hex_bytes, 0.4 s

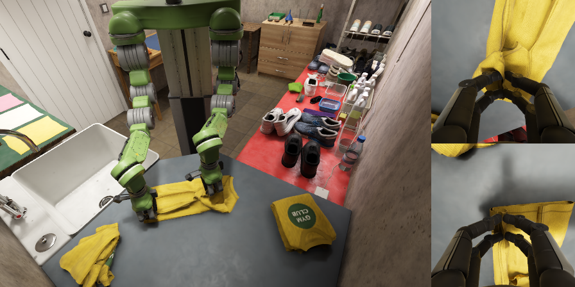R -283 726 387, 0 100 0, -20 -1 98, 0, tips 18 -9 144, 18 7 143, -18 9 144, -18 -6 143. L -45 684 458, -1 100 0, -42 0 91, 0, tips 19 8 144, 18 -6 143, -18 -5 143, -18 5 143. Base. Camera 1621, -3 69 72, 100 5 0

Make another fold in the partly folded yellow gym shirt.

7F585484E800800800FFF8008008008008008008008008008008008007C28CC9097FA7F1682FFF800800800800800800800800800800800800800800800
